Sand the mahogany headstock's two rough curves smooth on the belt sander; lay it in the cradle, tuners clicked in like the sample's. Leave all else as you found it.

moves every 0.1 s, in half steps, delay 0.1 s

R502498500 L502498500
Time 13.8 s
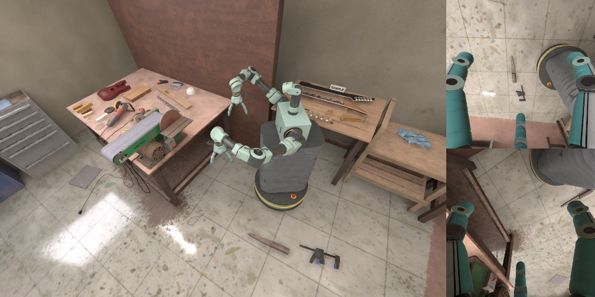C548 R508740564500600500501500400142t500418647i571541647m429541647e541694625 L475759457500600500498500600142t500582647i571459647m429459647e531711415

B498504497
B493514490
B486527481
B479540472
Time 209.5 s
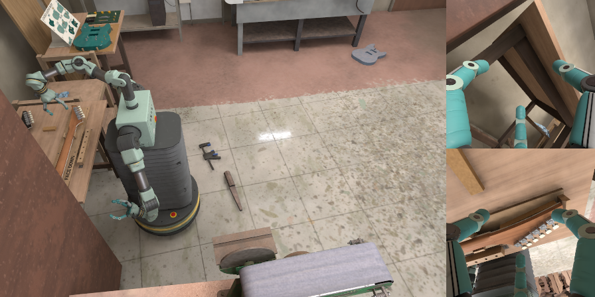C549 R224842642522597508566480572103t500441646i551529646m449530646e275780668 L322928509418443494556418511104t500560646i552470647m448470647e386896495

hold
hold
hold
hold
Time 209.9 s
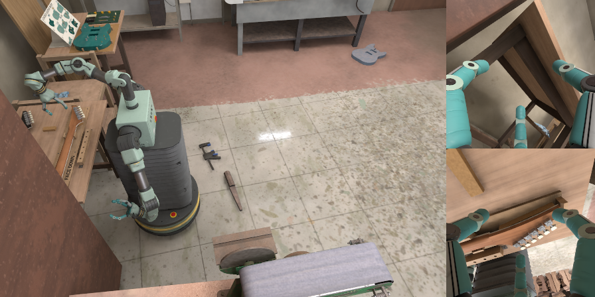C549 R224842642522597508565479573104t500440646i552530647m448530646e275781667 L322928509418443494556418511104t500560646i552470647m448470647e386896495

hold
hold
hold
hold
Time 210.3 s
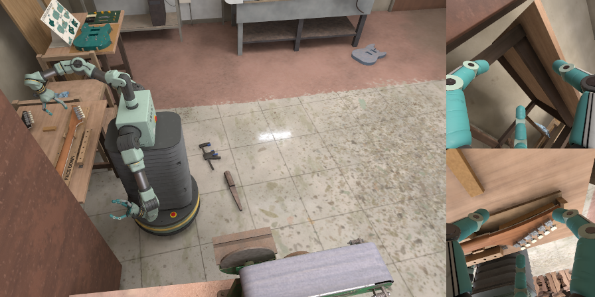C549 R224842642522597509565479573104t500440646i552530647m448530646e275781667 L322928509418443494556418511104t500560646i552470647m448470647e386896495

hold
hold
hold
hold
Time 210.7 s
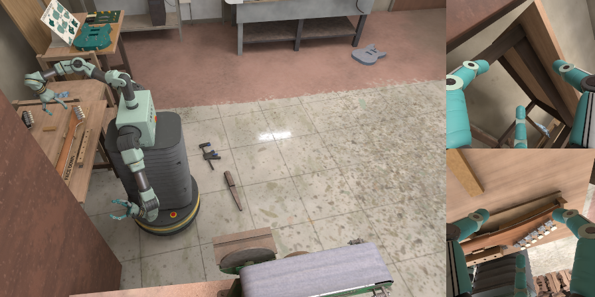C549 R224842642522597509565479573104t500440646i552530647m448530646e275781667 L322928509418443494556418511104t500560646i552470647m448470647e386896495

done
